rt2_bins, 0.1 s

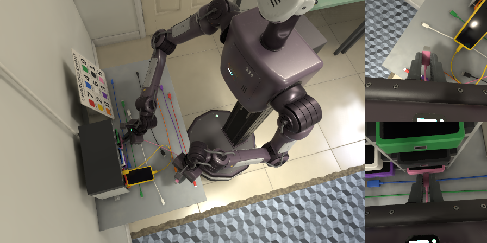R 592 -130 48, 59 -14 -80, -22 -97 1, 10. L 462 176 171, 41 12 -91, 29 -96 0, 14. Base. Camera 566 312 1255, -21 -30 -93, -88 48 4

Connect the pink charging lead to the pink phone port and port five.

0 128 128 128 128 128 128 255 128 128 128 128 128 128 237 128 128 128
